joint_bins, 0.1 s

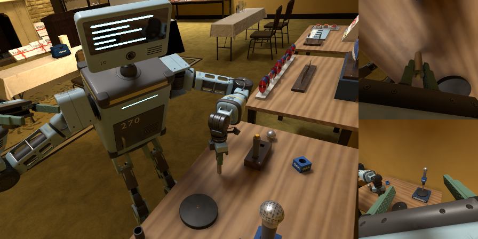R joints 39 66 51 128 -65 70 -14, 348 -353 1329, 73 68 -7, 67 -68 30, 110. L joints 95 51 -81 121 -104 90 132, 415 212 874, 0 -1 -100, 89 -46 0, 20. Torso joints 428. Base. Camera 1002 -315 1600, -73 43 -53, 56 82 -11

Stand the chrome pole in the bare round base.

128 128 128 128 128 128 128 255 133 114 132 120 133 135 141 0 128 128 128 128
